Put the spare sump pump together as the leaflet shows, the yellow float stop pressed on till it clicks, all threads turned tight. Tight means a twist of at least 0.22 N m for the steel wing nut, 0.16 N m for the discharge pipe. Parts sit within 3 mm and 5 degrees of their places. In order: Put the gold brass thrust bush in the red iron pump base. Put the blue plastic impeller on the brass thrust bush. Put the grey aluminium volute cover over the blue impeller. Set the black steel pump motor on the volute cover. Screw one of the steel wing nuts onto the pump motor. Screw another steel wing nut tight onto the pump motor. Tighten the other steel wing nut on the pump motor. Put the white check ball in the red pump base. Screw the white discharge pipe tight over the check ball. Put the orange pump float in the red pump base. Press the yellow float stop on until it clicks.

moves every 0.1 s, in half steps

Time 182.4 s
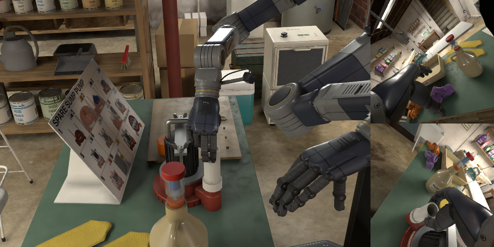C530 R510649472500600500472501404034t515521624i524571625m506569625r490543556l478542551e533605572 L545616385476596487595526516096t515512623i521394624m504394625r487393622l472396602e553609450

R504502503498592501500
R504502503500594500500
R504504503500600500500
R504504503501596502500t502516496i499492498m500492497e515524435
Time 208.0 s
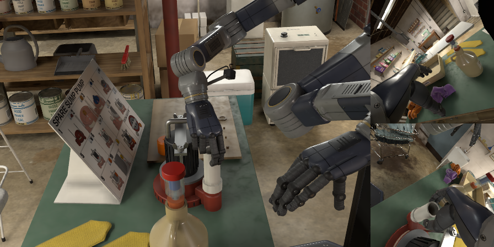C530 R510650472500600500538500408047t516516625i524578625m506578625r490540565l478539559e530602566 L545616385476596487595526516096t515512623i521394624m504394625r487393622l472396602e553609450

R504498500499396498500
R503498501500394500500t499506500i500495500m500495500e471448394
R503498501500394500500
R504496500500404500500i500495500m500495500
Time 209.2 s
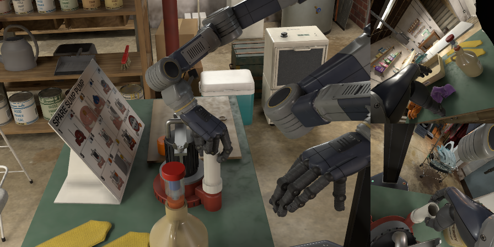C530 R510650472500600501584501445034t514522624i524572625m507572625r491540561l480539555e524592545 L545616384476596487595526516096t515512623i521394624m504394625r487393622l472396602e553609450

R502500504498604501500r499500497l500500498e519548608
R501500502498596501500t503522495l500500498
R501498502498558501500r500501497
R502498499498520501500t504522494r500501498l500501498
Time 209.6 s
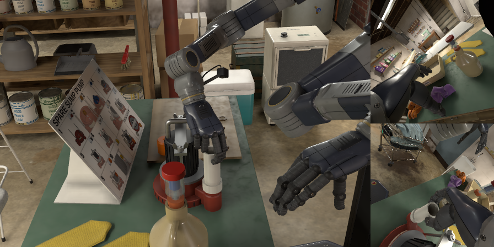C530 R510650472500600500542500409034t514523624i524572625m507572625r490540558l479539553e529600563 L545615385476596487595526516096t515512623i521394624m504394625r487393622l472396602e553609450

hold
R503498501500500500500
R503498501r500501499l500501499
R503500501500506500500t502525493i498488497m499489497
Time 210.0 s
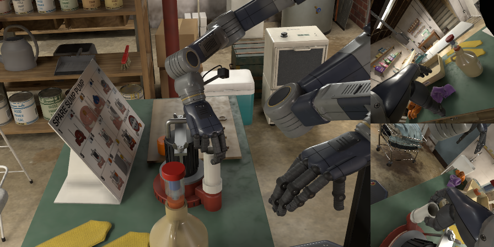C530 R510650472500600500542500409034t516522624i524572625m507572625r490541557l478541552e529601564 L545616385476596487595526516096t515512623i521394624m504394625r487393622l472396602e553609450

R501500502500530500500t503527492i498487497m499488496r500501499l500501499
R501500502500552500500r499501499e512512534
R501500502500562500500
R501500502500564500500r500501500
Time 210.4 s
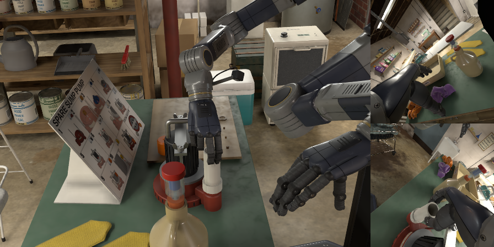C530 R510650472500600500505500400034t515523624i524572625m506572625r490542556l478541551e531603570 L545616385476596487595526516096t515512623i521394624m504394625r487393622l472396602e553609450

R500500500500566500500r500501500
R500500500500566500500
R498500501501566502500
R498500501503566501500
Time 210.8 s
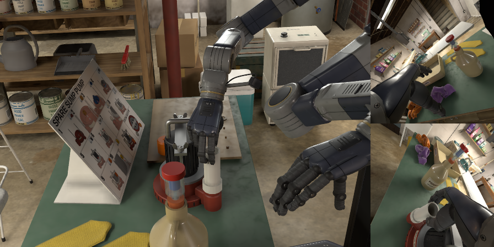C530 R510650472500600500458500409033t510523624i525571625m506572625r490543556l478541551e536608572 L545615385476596487595526516096t515512623i521394624m504394625r487393622l472396602e553609450

R500500500500566500500t509527492i497487497
R498500501500568500500e516524470
R499500503502568499500t513527492
R497500504503562501500t515527492m500487496
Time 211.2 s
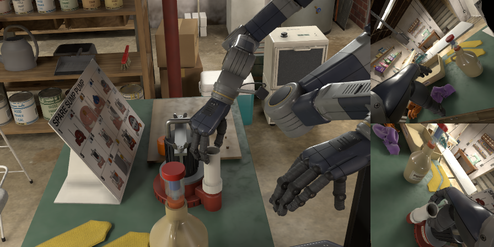C530 R510650472500600499421500439031t507524624i525571625m506569624r490543556l478541551e540614567 L545616385476596487595526516096t515512623i521394624m504394625r487393622l472396602e553609450

R503498501501538502500t517527492m500490497
hold
Rt518527491i497486496m499493498
hold
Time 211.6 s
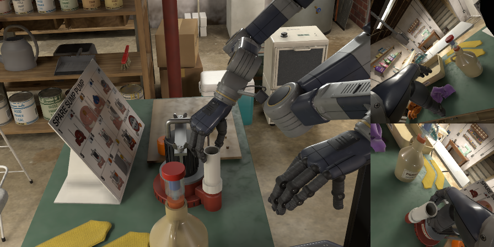C530 R509650473499600500414499448029t509525623i524572625m506567624r490543556l478541551e541616564 L545615385476596487595526516096t515512623i521394624m504394625r487393622l472396602e553609450

Rt512519496i498490498m500496499
R505500493t503505500i500497500m500499500
Rt500499500i500501500m501501500
Rt500498500i500502500m500503500
R506500495501498497500t501497500i500504500m500504500
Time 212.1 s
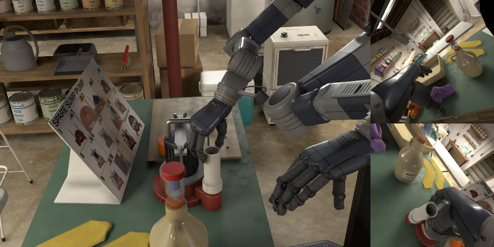C530 R509650472499600500414499449034t507522624i524573625m506568624r490543556l478541551e541616563 L545615385476596487595526516096t515512623i521394624m504394625r487393622l472396602e553609450

R507500497501488497500t502496500i500504500m500505500
R504500500500470500500t506493500i500504500m501508501r500500503l501498503
R503500501500436500500t508494500r500499504l501498505e482474542
R502500504500408500500t506497501m500504501r500498507l500499504
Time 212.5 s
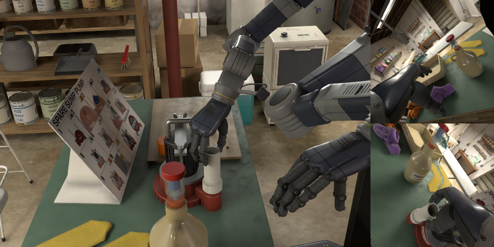C530 R510650471500600500430500428047t512515624i524577626m507577625r490543559l479540553e539613568 L545616384476596487595526516096t515512623i521394624m504394625r487393622l472396602e553609450

R500498504500404500500t502500500r500499504l500500502
R502498504499408498500t500502500r500500503l500500502
R501498502499410498500r500500502
R502498499499410498500t500501500r500500502
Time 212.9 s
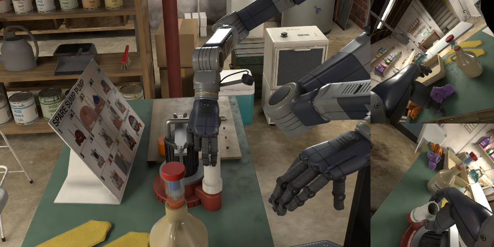C530 R510651472500600501493501400047t514515624i524578626m506578625r490541563l478539557e532603572 L545616385476596487595526516096t515512623i521394624m504394625r487393622l472396602e553609450

R504498498499408498500l500500502
R503496501497402499500r500499501
R503496501497396499500t500505500i500495500m500495500r500499502l501500502
R504498500498392501500
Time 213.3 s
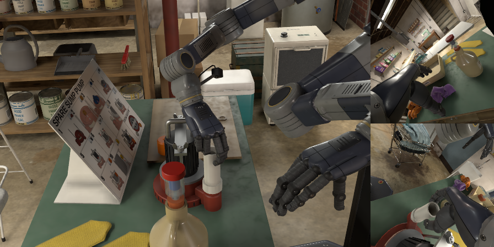C530 R510650472500600500561500421045t515517624i524577626m506577625r490541565l478539559e526597558 L545616385476596487595526516096t515512623i521394624m504394625r487393622l472396602e553609450

R504498500498410501500i500494500m500495500e482458402
R503496501500452500500t500504500i500499500m500495500
R501496502500486500500t500499500m500495500
R502500504t501507499i499495499m500497499r500500499
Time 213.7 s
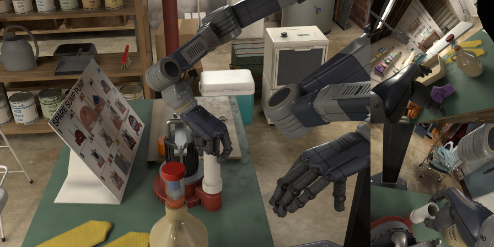C530 R510650472500600500588500453038t515520624i524573626m506572626r490540566l479539559e524591546 L545616384476596487595526516096t515512623i521394624m504394625r487393622l472396602e553609450

R502500504500504500500t501518496i499490498m500493497r500500497l500500498
R502500504500514500500t501520496i499490498m500492497
R502500504500520500500t501520496i499489498m500491497r500500497l501500497
Rm500490497r500500497
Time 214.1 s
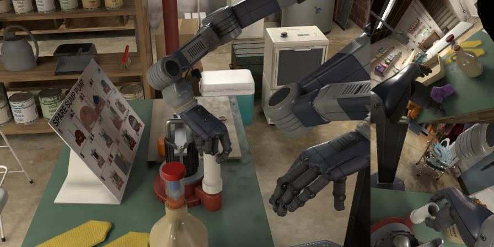C530 R510650472501600500584499446034t513522624i524571625m506571625r490540563l479539557e524593548 L545616384476596487595526516096t515512623i521394624m504394625r487393622l472396602e553609450

Rt504522494i498488497m500489496r500500497l501501498
R501498502501502502500t505525493i498487497m500487496r500500497l500500498
Rt505527492i498486496r500500497l500500498
Rl500500498
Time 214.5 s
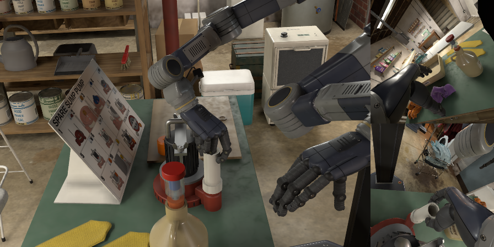C530 R510650472500600500583500444034t513522624i524571625m507571625r490540560l479540554e524593549 L545616384476596487595526516096t515512623i521394624m504394625r487393622l472396602e553609450

R501500502500510500500t506526492m499486495r500501497l500501498
R501500502500536500500l500501498
R501500502498556501500e508520558
R501498502498564501500
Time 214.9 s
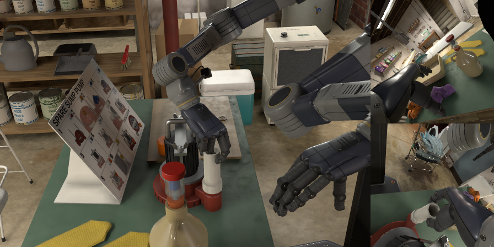C530 R510650472500600500569500427033t508523623i525569625m507572625r490541557l479541552e525596556 L545616385476596487595526516096t515512623i521394624m504394625r487393622l472396602e553609450

R501500502500498500500t513526493i497488497r499501499l500501499
Rt519526493m498484495
hold
Rm499485495r500502499
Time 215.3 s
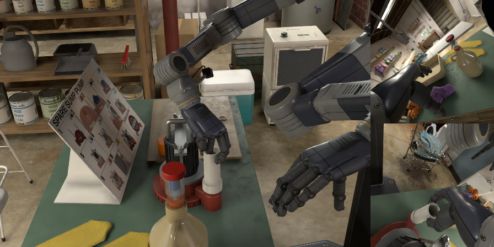C530 R510650472501600500570500429033t509522624i525569625m506571625r490542556l478542551e525596555 L545616384476596487595526516096t515512623i521394624m504394625r487393622l472396602e553609450

hold
Rt513525493i497489497m500487495
Rt507511498i498495499m500494498r500499500
Rt500499500i500501500m499500500
Rt500498500i500502500m499501500
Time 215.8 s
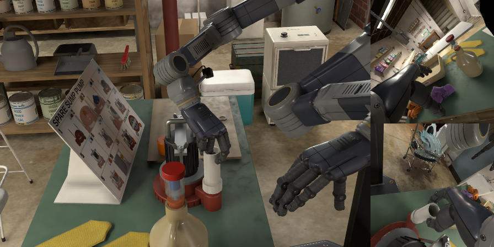C530 R510650472500600500570500429035t509521624i525570625m506572625r490542556l478542551e525596555 L545616384476596487595526516096t515512623i521394624m504394625r487393622l472396602e553609450

R501502502t501497500i500503500m500503500
Rt501497500i500503500m500504500
Rt503494500i499507500m500506500r500499503l500499501
Rt504496501m500503500r500499504l501498505
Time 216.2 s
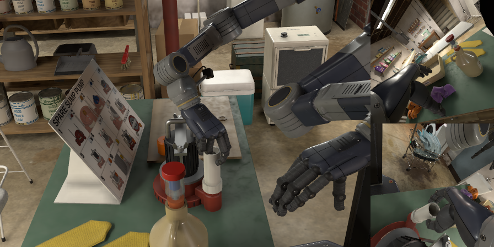C530 R510651472500600500569500428043t510517624i525575625m506577625r490542556l478541551e525596556 L545616385476596487595526516096t515512623i521394624m504394625r487393622l472396602e553609450

Rt504497501i499504500r500499508l500499504
Ri499501500r500499506l500499503
Rt502500500l500500502
Rr500500502
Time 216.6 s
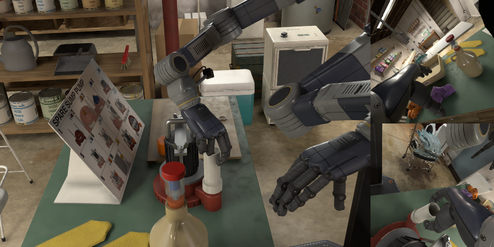C530 R510651472500600500569500428049t514515624i524579625m506578625r490540564l478540556e525596556 L545616385476596487595526516096t515512623i521394624m504394625r487393622l472396602e553609450

Rt501501500r500500502l500500502
hold
Rl500500502
hold
R503482501l501500501
R503462501
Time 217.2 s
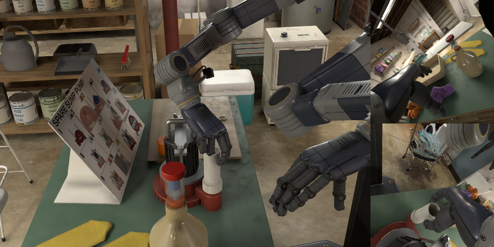C530 R510649472500600500569500428048t515515624i524579625m506578625r490540566l478540559e525595556 L545616385476596487595526516096t515512623i521394624m504394625r487393622l472396602e553609450

R501436502l501499501
R500412504t500498500i500501500m501502500
R495406518500502500500t500491500i500509500m501509500e483458519
R484414536500506500500
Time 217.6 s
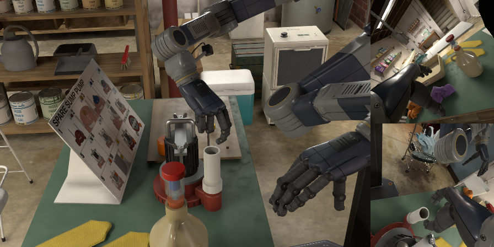C530 R510633473500600500569500427053t515513625i524581625m506581625r490540566l479539560e522589558 L545616384476596487595526516096t515512623i521394624m504394625r487393622l472396602e553609450

R472438558500516500500
R463464571500528500500
R456484584500534500500e515502577
R453494592500534500500e520502579
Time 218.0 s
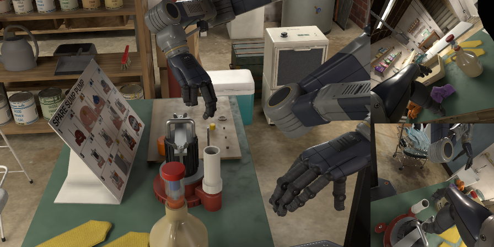C530 R502623488500600500554500416065t514507625i524587625m507587625r490540566l479539560e523587572 L545616385476596487595526516096t515512623i521394624m504394625r487393622l472396602e553609450

R452498594500534500500e526508572
R452500594500534500500e530510566
R451502592500534500500e529506559
R451502592500534500500e528502553
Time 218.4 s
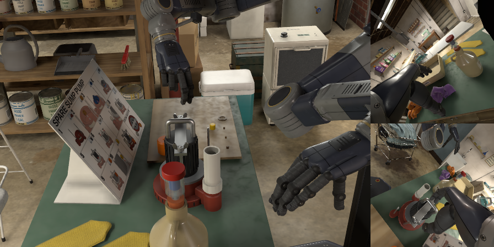C530 R491623509500600500531500405065t514507625i524587625m507587625r490540566l479539560e530589588 L545616385476596487595526516096t515512623i521394624m504394625r487393622l472396602e553609450

R451506592500534500500e529504546
R454512589500534500500e528506540
R461532579502530499500e527514529
R467556565502526499500e527524518
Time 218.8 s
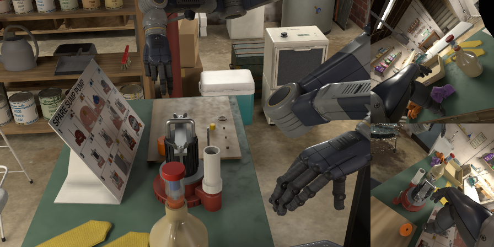C530 R480627528500600500506500400065t514507625i524587625m507587625r490540566l479539560e537591597 L545616385476596487595526516096t515512623i521394624m504394625r487393622l472396602e553609450

R477578544500516500500e522532505
R487594528501506502500e517536494
R495602513e513536485
R500604504
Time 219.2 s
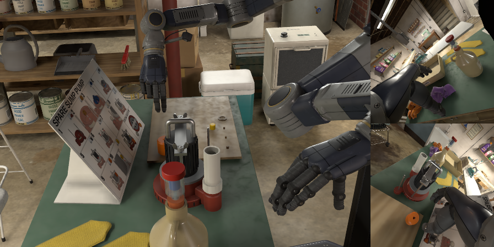C530 R476647535500600500498500400065t515507625i524587625m507587625r490540566l479539560e541598597 L545615385476596487595526516096t515512623i521394624m504394625r487393622l472396602e553609450

R502600499
R504594498
R502576499
R502554499
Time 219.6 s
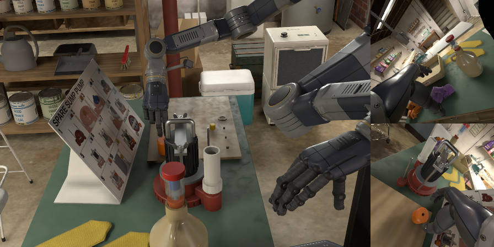C530 R476668535500600500499500400065t515507625i524587625m507587625r490540566l479539560e543606591 L545616385476596487595526516096t515512623i521394624m504394625r487393622l472396602e553609450

R503528501e498504492
R504510500e497498499
hold
hold
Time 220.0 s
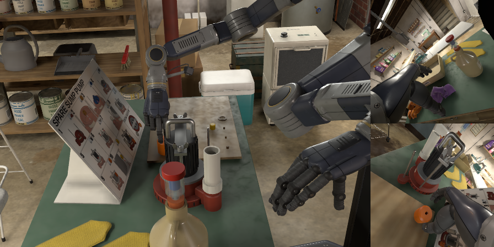C530 R476672535500600500499500400065t515507625i524587625m507587625r490540566l479539560e543606590 L545616385476596487595526516096t515512623i521394624m504394625r487393622l472396602e553609450

hold
hold
R502498499
R501498497
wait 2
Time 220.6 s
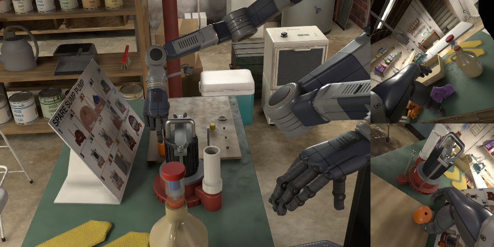C530 R476672535500600500499500400065t515507625i524587625m507587625r490540566l479539560e543606590 L545616385476596487595526516096t515512623i521394624m504394625r487393622l472396602e553609450

R501516502
R500534504500502500500
R502540504
R503534501
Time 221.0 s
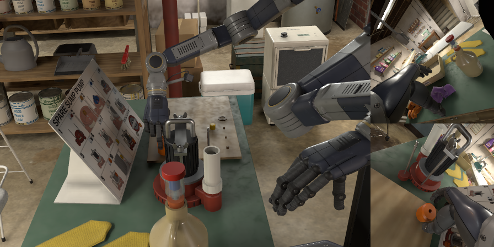C530 R476679535500600500498500400065t515507625i524587625m507587625r490540566l479539560e543608587 L545616385476596487595526516096t515512623i521394624m504394625r487393622l472396602e553609450

R502520499
hold
hold
hold
Rt500505500i500494500m500495500
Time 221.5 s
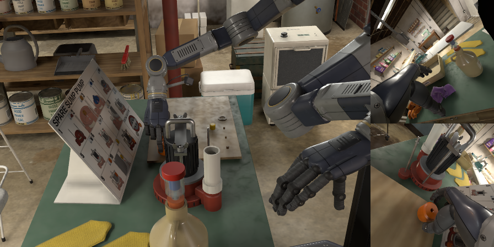C530 R476680535500600500498500400065t515507625i524587625m507587625r490540566l479539560e542609586 L545616385476596487595526516096t515512623i521394624m504394625r487393622l472396602e553609450

R503498501
Rt500505500m500495500
Rt500504500i500495500m500495500
Rt500504500i500495500m500495500
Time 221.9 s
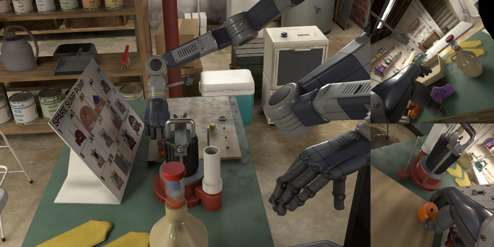C530 R476680535500600500498500400052t515513625i524580625m507580625r490540566l479539560e543609586 L545616385476596487595526516096t515512623i521394624m504394625r487393622l472396602e553609450

Rt500504500i500495500m500495500
Rt500504500i500495500m500495500
Rt500504500i500495500m500495500
Rt500499500i499500500m500495500
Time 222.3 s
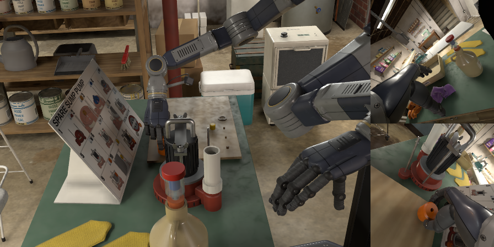C530 R476680535500600500498500400045t515515625i524575625m507575626r490540566l479539560e543609586 L545616385476596487595526516096t515512623i521394624m504394625r487393622l472396602e553609450

Rt501501500i499500500m500499500
Rt501507499i499497500m500498499r500500499l500500499
Rt501514498i500494499m499496498r500500497l500500497
Rt501516498i500493499m499494498l501500497
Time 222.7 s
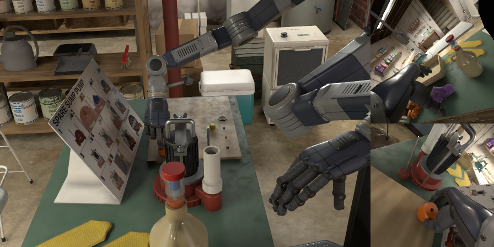C530 R476680535500600500498500400043t515516624i524575625m506574625r490540564l479539558e543609586 L545616385476596487595526516096t515512623i521394624m504394625r487393622l472396602e553609450

Rr500500497
Rt501515498i499491499m500493499r500500497l501501497
hold
Rm500493498r500500497
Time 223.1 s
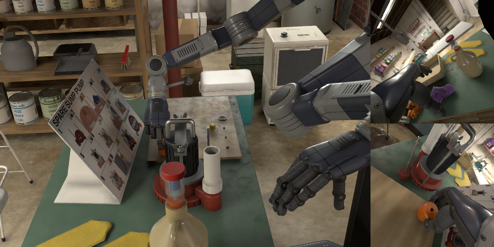C530 R476680535500600500498500400042t515517624i524575626m506574625r490540561l479540554e543609586 L545616385476596487595526516096t515512623i521394624m504394625r487393622l472396602e553609450

Rr500500497l500500498
hold
R503488501
R503468501t500515497r500501498l500501498
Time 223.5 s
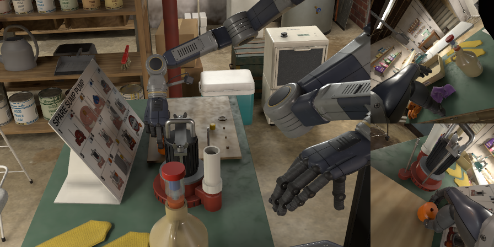C530 R476678535500600500498500400042t515517624i524575626m506573625r491540559l479540553e543609587 L545616385476596487595526516096t515512623i521394624m504394625r487393622l472396602e553609450

R500444500
R502420499e491472527
R502404499r499501499l500501499
R503398501
